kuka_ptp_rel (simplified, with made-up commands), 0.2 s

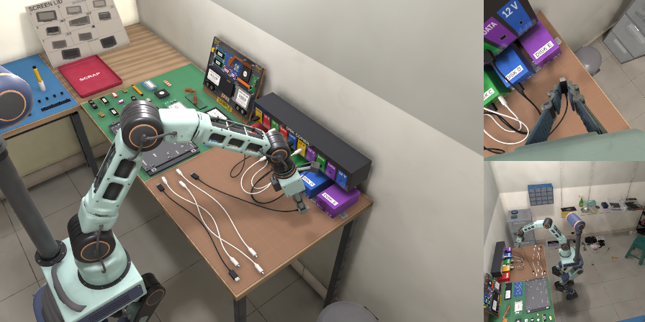R joints 11 27 -11 93 6 41 -1, 603 -199 91, 32 -13 -94, -37 -93 0, 16. Torso joints 235. Base. Camera -32 -771 1082, 42 59 -69, 80 -59 -1

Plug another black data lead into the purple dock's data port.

PTP_REL {A1 3.19, A2 2.59, A3 3.59, A4 -3.11, A5 1.70, A6 0.24, A7 -8.44}
GRIP(0.0)
